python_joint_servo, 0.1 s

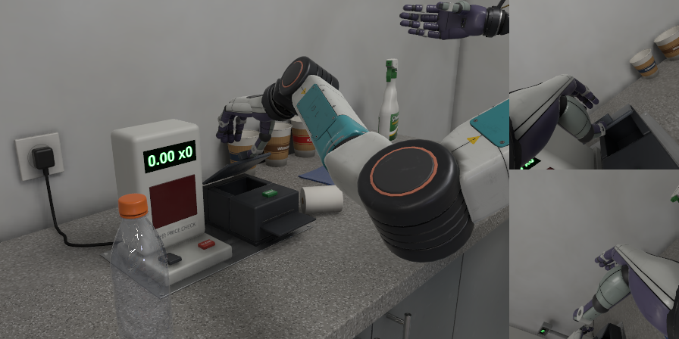R joints 25 40 -5 127 -132 41 -73, 535 -159 1324, 39 91 15, 92 -38 -7, 93, tips 15 -10 122, 21 103 119, 4 105 123, -13 105 119, -28 101 98. L joints 43 45 -37 99 23 -55 40, 661 264 1081, 43 0 -90, -90 1 -43, 37, tips 14 -20 122, 21 -72 123, 4 -72 123, -12 -73 120, -27 -74 108. Torso joints 508. Camera -6 857 1317, 70 -65 -31, -69 -73 -2
right.servo_j([0.440, 0.703, -0.089, 2.212, -2.300, 0.711, -1.270])
right.gripper.move(0.093)
right.move_thumb(0.015, -0.010, 0.122)
right.move_index(0.021, 0.103, 0.119)
right.move_middle(0.004, 0.105, 0.123)
right.move_ring(-0.013, 0.105, 0.119)
right.move_little(-0.028, 0.101, 0.098)
left.servo_j([0.749, 0.794, -0.647, 1.726, 0.407, -0.956, 0.691])
left.gripper.move(0.037)
left.move_thumb(0.014, -0.020, 0.122)
left.move_index(0.021, -0.072, 0.123)
left.move_middle(0.004, -0.072, 0.123)
left.move_ring(-0.012, -0.073, 0.120)
left.move_little(-0.027, -0.074, 0.108)
torso.move(0.508)

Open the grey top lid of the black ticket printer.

right.servo_j([0.444, 0.702, -0.093, 2.207, -2.299, 0.711, -1.272])
left.servo_j([0.818, 0.753, -0.656, 1.647, 0.403, -0.933, 0.665])
left.gripper.move(0.028)
left.move_thumb(0.015, -0.029, 0.121)
left.move_index(0.021, -0.071, 0.123)
